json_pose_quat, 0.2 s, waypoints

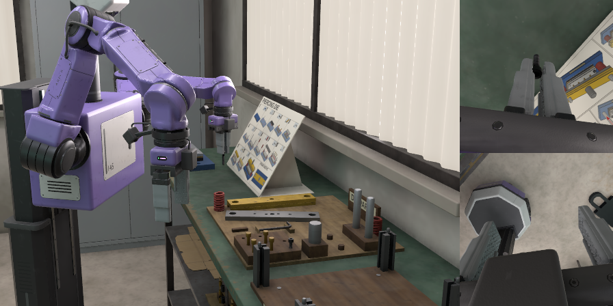R 416 -384 1022, 0 0 -100, 0 -100 0, 94. L 269 528 902, 0 -1 -100, 60 80 -1, 12. Base. Camera 794 -1401 1404, -24 94 -25, 97 25 0
{"right": {"position": [0.416, -0.384, 1.022], "rotation": [0.001, -1.000, 0.000, 0.000], "gripper": 0.094}, "left": {"position": [0.269, 0.528, 0.902], "rotation": [0.002, 0.317, 0.948, -0.005], "gripper": 0.012}, "base": [0.000, 0.000, 0.000]}

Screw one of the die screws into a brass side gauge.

{"right": {"position": [0.417, -0.384, 1.022], "rotation": [0.000, -1.000, 0.000, 0.000]}, "left": {"position": [0.218, 0.594, 0.902], "rotation": [-0.002, 0.109, 0.994, -0.004], "gripper": 0.000}}
